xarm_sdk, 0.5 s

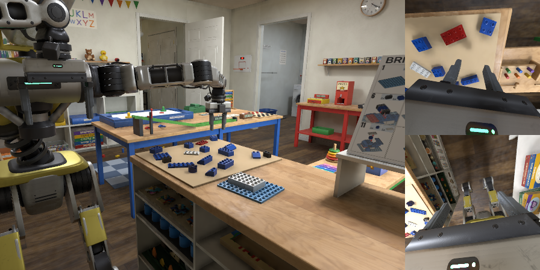R 278 19 1049, 0 0 -100, 0 -100 0, 110. L 17 727 892, 0 -1 -100, 28 96 0, 50. Base. Camera 924 -102 1144, -76 61 -23, 63 78 1
right.set_servo_cartesian([278.5, 19.4, 1049.0, -179.9, 0.0, 0.0])
right.set_gripper_position(850)
left.set_servo_cartesian([17.3, 726.7, 891.7, -179.8, 0.2, 163.6])
left.set_gripper_position(390)
base.move(0.0, 0.0, 0.0)

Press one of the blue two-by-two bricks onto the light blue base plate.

right.set_servo_cartesian([278.5, 19.5, 1049.0, -180.0, 0.0, 0.0])
left.set_servo_cartesian([-55.5, 767.4, 853.6, -180.0, -0.1, 160.5])
